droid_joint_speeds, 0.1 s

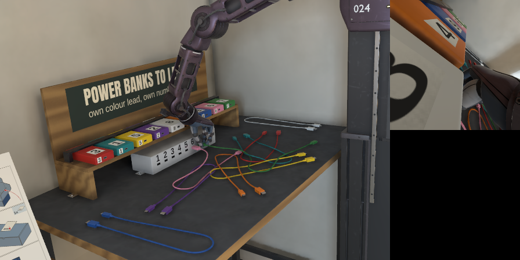R joints 24 73 -107 52 -61 58 -22, 41 -564 873, -9 1 -100, -98 19 9, 7, tips 10 30 104, 21 51 106, 2 48 105, -9 36 47, -18 35 43. Torso joints 873. Base. Camera 1119 243 1322, -76 -59 -29, -59 80 -9

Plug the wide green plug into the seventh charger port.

[-0.01, 0.03, -0.01, 0.07, -0.02, -0.03, 0.03, 1.00, 0.000, 0.000, 0.000, 0.000, 0.000, 0.000, 0.000, 0.000, 0.000, 0.000, 0.000, 0.000, 0.000, 0.000, 0.000, 0.000, 0.000, 0.000, 0.00]
